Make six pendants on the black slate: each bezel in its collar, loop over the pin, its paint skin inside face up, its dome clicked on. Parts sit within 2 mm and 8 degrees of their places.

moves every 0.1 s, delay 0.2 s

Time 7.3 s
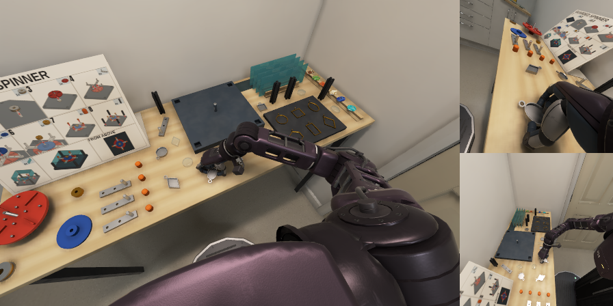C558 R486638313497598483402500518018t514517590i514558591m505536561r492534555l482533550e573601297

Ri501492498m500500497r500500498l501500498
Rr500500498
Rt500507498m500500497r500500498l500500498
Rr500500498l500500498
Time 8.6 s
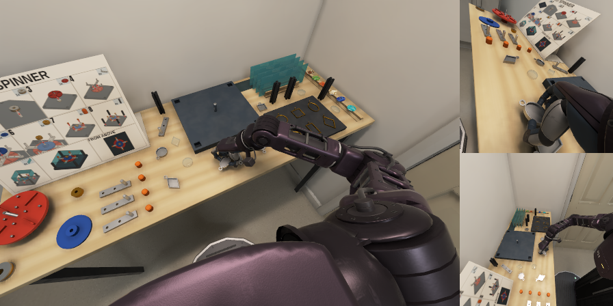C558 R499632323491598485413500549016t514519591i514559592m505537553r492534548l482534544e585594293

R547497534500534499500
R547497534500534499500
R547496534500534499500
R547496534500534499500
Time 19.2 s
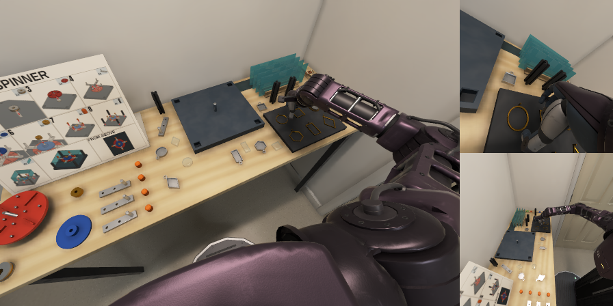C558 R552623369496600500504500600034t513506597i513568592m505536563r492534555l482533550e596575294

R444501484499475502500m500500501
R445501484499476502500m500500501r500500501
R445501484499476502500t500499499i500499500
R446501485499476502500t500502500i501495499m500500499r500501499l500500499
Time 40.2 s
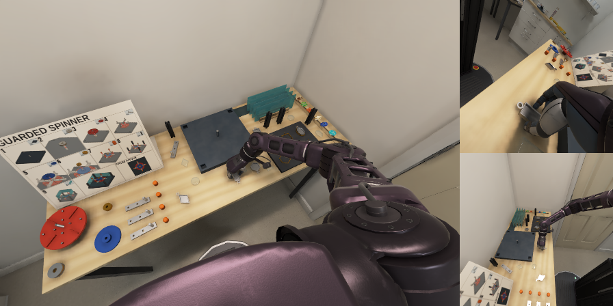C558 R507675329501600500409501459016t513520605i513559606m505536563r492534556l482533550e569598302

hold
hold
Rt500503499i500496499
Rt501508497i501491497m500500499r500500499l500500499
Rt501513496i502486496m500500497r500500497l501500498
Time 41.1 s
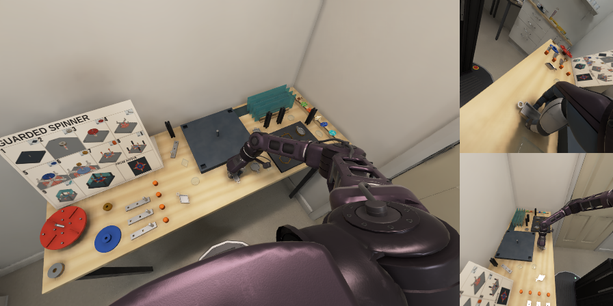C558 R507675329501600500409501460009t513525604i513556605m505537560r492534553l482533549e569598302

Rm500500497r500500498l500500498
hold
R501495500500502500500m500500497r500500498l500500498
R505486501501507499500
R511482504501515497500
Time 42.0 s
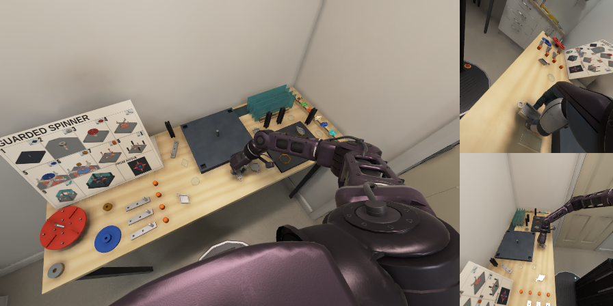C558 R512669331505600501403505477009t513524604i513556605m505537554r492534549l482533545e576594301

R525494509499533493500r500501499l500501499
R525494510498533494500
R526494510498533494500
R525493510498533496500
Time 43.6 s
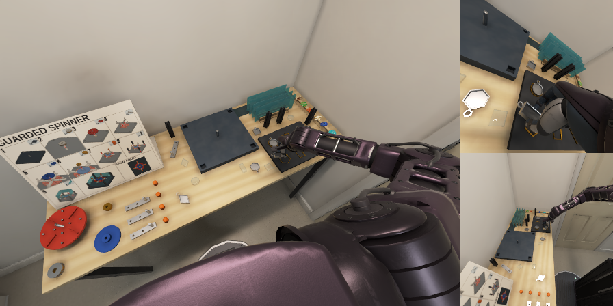C558 R554659347500599485502515599010t513524604i513556605m505538553r492535547l482535543e597582288

R525496509506533497500
R525501509505532497500
R525507509504532497500
R525513509503532497500
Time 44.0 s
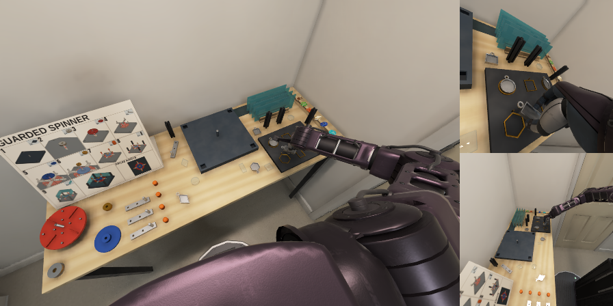C558 R564657352498600495546506588010t513524604i513556605m505538553r492535547l482535543e597584287

R523517509502530498500
R519519507501525499500
R513516506501519499500
R508511503500512499500
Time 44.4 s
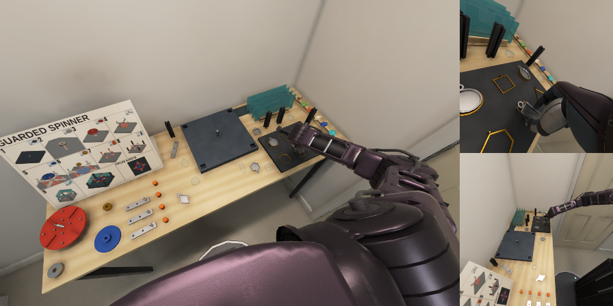C558 R575662356500600500580501561010t513524604i513556605m505538553r492535547l482535543e591591289

hold
hold
hold
hold
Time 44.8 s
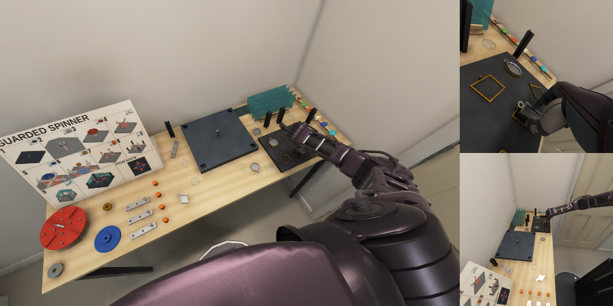C558 R579667357500600500590500544010t513524604i513556605m505538553r492535547l482535543e586596290

hold
R498503500500501500500t500515495i502485495r499501500
R497507500t501516495
R497508500500501500500
R499506499
R499503499
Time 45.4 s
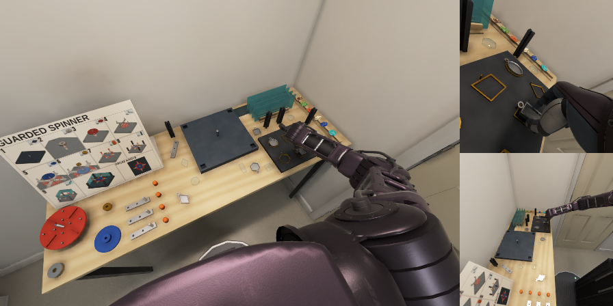C558 R578668358500600500590500543010t512525604i512556605m505538553r491536547l482535543e584597291

R500502499t501512497i502488497
Rt500504499i500496499
Rt500499500i500501500
Rt500497500i500503500
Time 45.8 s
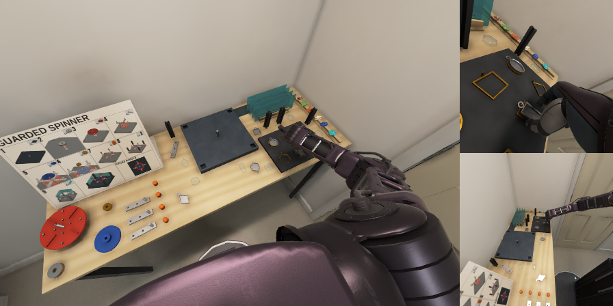C558 R578670358500600500590500543010t512525604i512556605m505538553r491536547l482535542e583598291

Ri500503500
hold
hold
hold
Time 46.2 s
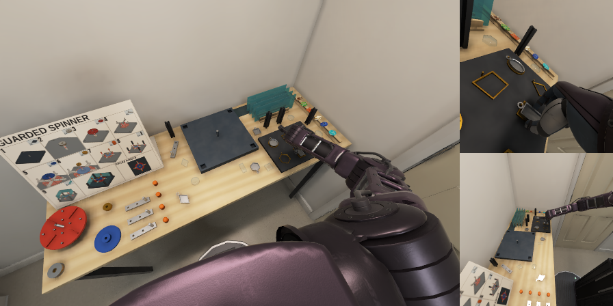C558 R578670358500600500590500543014t512522605i512558605m505538553r491536547l482535542e583598291

R499497499t500499500
R499489495i500499500m500499504r500499504l500499501
R500482491m500500505r500499503l500498504
R501481487m500500505r500498506l500499503e517486495
R501485486m500500503l501499505e516485496
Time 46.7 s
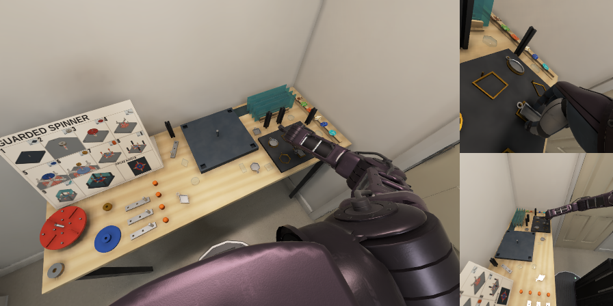C558 R578669357500600500590500543015t512521605i512559605m505537553r491536548l482535543e584597290

R500492489t501499500m500500502r500499504e510490497
Rm500500502l501500503e504496499
Rr500500502
Rm500500502l500500501
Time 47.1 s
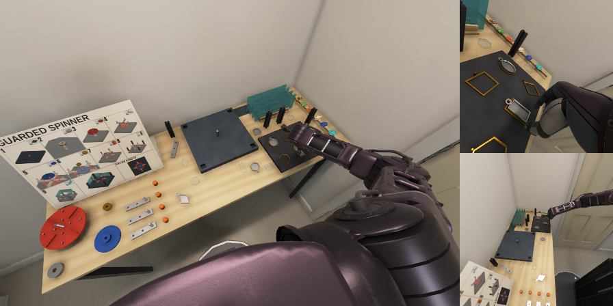C558 R579663353500600500590500543015t512520605i512559605m505537558r491534554l482533548e590592289

Rl500500501
Rm500500502
R499499499500499500500t500494500i500506500
R495495499501493500500t500493500i500507500
R490490498501484501500m500500501
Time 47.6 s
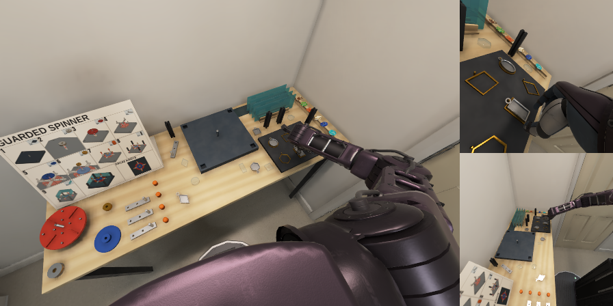C558 R579663352500600500590500543016t513520605i512559605m506537561r491534556l482533550e590592289

R485488497500475502500
R482490496499469504500
R480494496497467505500
R479498497496466506500
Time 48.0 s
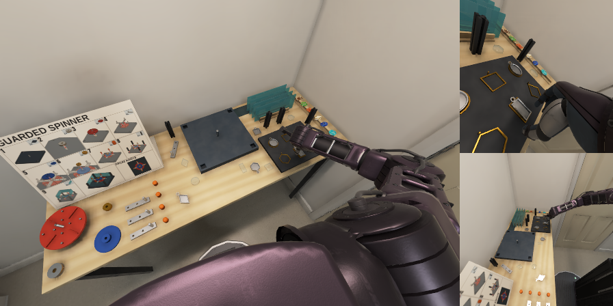C558 R576660352499600500580501560025t513513605i512566605m506537562r491534556l482533550e594588287

R479500497495466506500
R479501497494466505500
R479501497493467504500
R480502497493467504500
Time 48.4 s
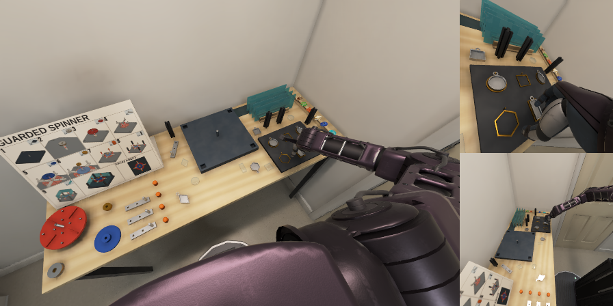C558 R567659350493600493544509589026t513513605i512566605m506537562r491534556l482533550e599582285

R479502498494466503500
R479502497495465502500
R478502497497465501500
R478502497498465501500
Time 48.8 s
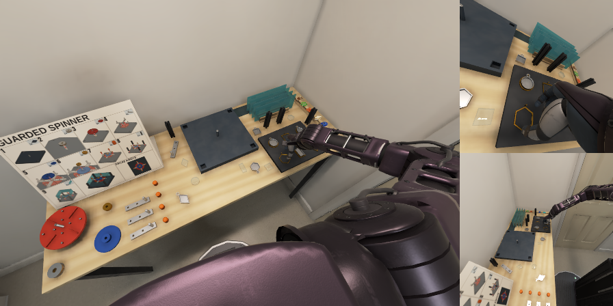C558 R559660349494598481499519598026t513513605i512566605m506537562r491534556l482533550e599580287

R478502496499465502500
R478502496500465503500
R479502496501466503500
R478502496502466504500
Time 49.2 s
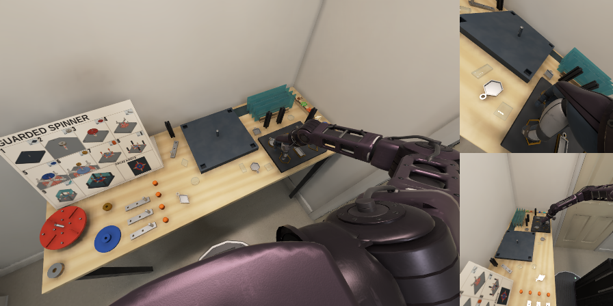C558 R551661348503597476453522586026t513513605i512566605m506537562r491534556l482533550e596581291

R479502496502466506500
R479502496502466507500
R479502496502466508500
R479501496501466508500
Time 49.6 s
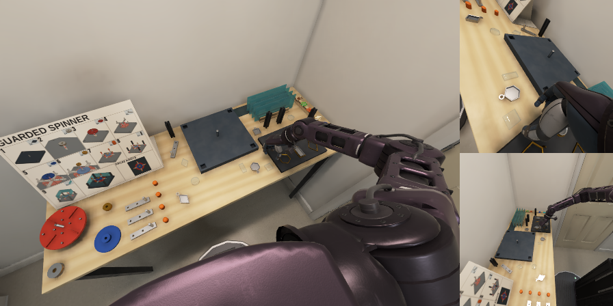C558 R543662346507598481419517556026t513513605i512566605m506537562r491534556l482533550e591584294

R479503496500466507500e475512515
R479505496499467507500e470512518
R479508496499468505500e465512519
R481511496498470503500
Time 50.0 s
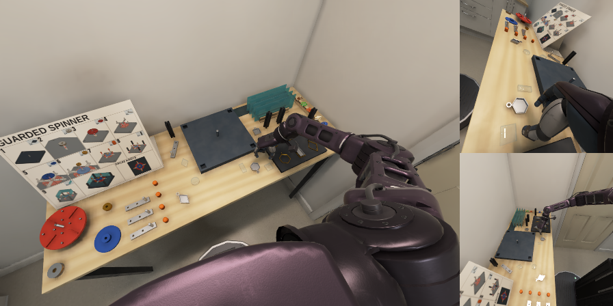C558 R535663345504599484401506513026t513513605i512566605m506537562r491534556l482533550e583590298

R485510497499476501500
R489509498499483500500
R495505498500491500500
hold
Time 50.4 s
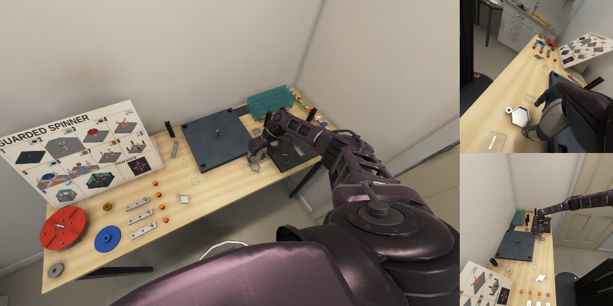C558 R528667344505599484404500473026t513513605i512566605m506537562r491534556l482533550e569594305

R500499499
hold
hold
R501507495500498500500
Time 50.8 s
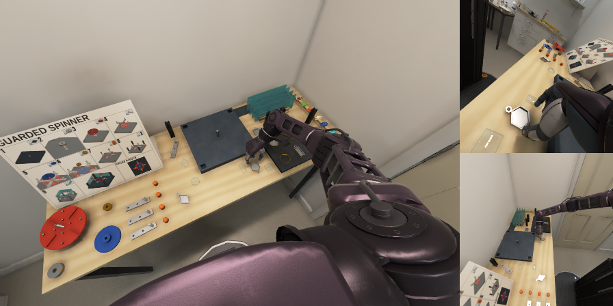C558 R527668344506599484406500465026t513513605i512566605m506537562r491534556l482533550e565595307

R503514490500495500500
R503517489
R502514492500498499500
R501508496
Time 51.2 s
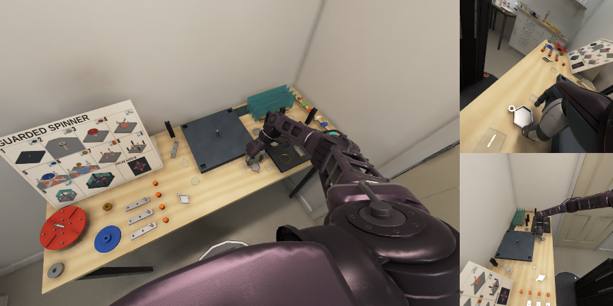C558 R527671342506599484407500462026t513513605i512566605m506537562r491534556l482533550e564596306

R500503498
hold
Rt500506500i500495500
hold
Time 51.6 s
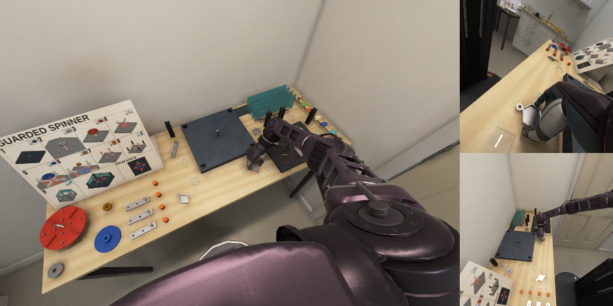C558 R528675340507598484408501461026t513513605i512566605m506537562r491534556l482533550e563598306

hold
Rt500502500i501498500
Rt500507499i501493499m500500499r500500499l500500499
Rt501512498i502487498m500500497r500500497l500500498
Rt501514497i502486497l501500498
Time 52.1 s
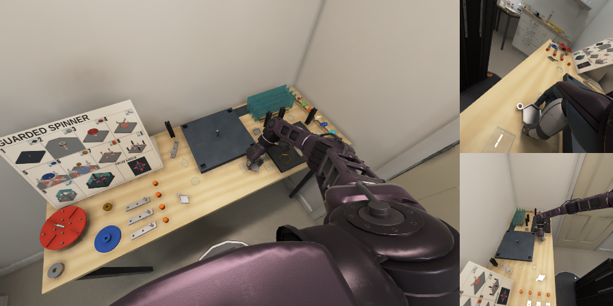C558 R528675340507598484408501461022t513515605i512564605m506537562r491534556l482533550e563598306

Rt501515497i502486497m500500497l501500498
Rt501515497i501486497m500500497r500500498l501501498
Rr500500498
Rm500500497r500500498l500500498
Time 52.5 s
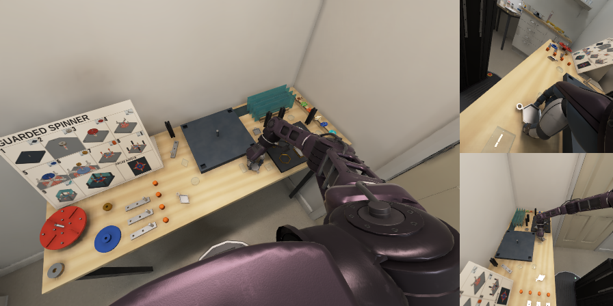C558 R528675340508598484408501461020t513516605i513562605m506537559r491534553l482533547e563598306

hold
R500495499500501500500m500500498r500500498l500500498e506495501
R501486499500503500500m500500498r500500498
R504482500500511500500t501513498i501489498m500500498r500501498l500501498
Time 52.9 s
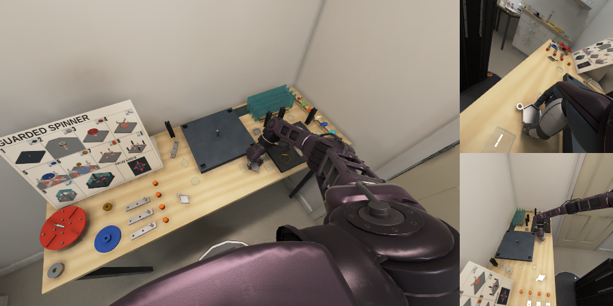C558 R528675340508598484408501461020t513516605i513562605m506537556r491534551l482533545e563598306

R508487501500521501500t501509499i501493499m500501498r500501498
R511493502500529501500t501507499i501494499m500501500r500501499
R512496502500532500500m500500501r500501500
R512496502500533500500t500507499l500500501
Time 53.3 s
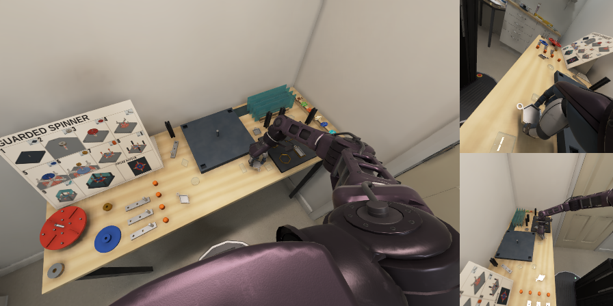C558 R530669341504598483402500480021t513516605i512562605m506537553r492534548l482534543e571595303

R512496502501533500500e531489481
R513496501501533500500t500508499i500492499m500500501e529487482
R513496501500533500500e525486484
R512496502500534501500t501509498i501491498e522485486
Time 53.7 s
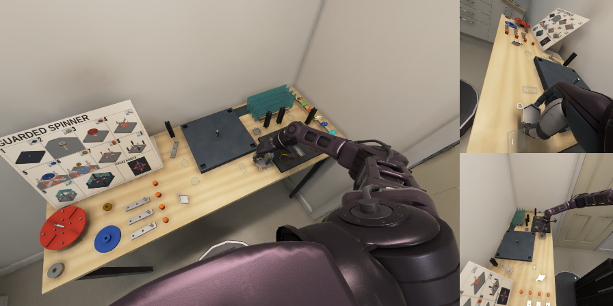C558 R535668342497599484403501524021t513516605i513563605m506537555r492535549l482535544e584592296

R512496503500534500500t501511498i502490498m500500499r500501499l501500499
R512496502500532500500t501512498i502488498m500500498
R510496502500530500500t501513497i502487498e513488491
R508496501500529501500t501515497i502486497r500500499l500501499e510501484
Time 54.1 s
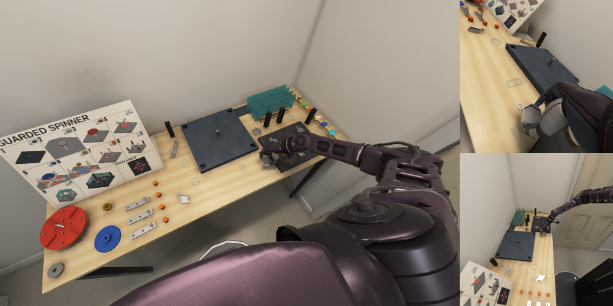C558 R540667343490599487424501566021t513516605i513562605m506537555r492536548l482535544e593586291

R509496501500530501500i501486497m500501499e508513476
R511496501501532500500t500510498i500490498
R513496502501534499500t500508499i500491499
R513496504501534500500t500510498i501490498
